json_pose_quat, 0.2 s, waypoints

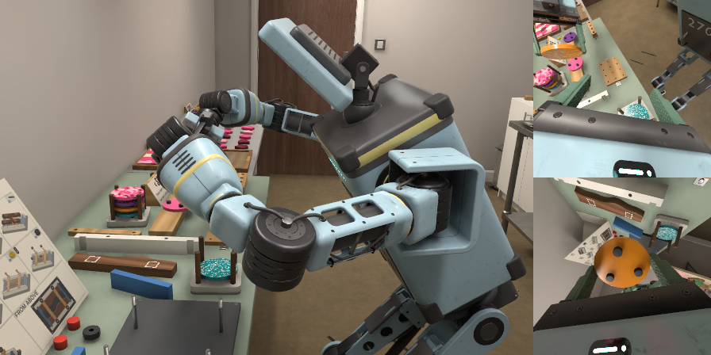R 524 -164 232, 35 76 -54, -87 5 -49, 91. L 458 34 247, -34 -74 -58, -72 60 -34, 104. Base. Camera 448 1102 604, -10 -94 -32, -100 10 2
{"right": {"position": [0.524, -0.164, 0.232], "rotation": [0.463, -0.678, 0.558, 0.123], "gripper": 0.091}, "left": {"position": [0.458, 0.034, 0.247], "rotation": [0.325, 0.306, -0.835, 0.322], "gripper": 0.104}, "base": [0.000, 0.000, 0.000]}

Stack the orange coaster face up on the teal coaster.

{"right": {"position": [0.516, -0.156, 0.247], "rotation": [0.510, -0.689, 0.497, 0.137], "gripper": 0.081}, "left": {"position": [0.460, 0.031, 0.260], "rotation": [0.364, 0.342, -0.788, 0.360]}}
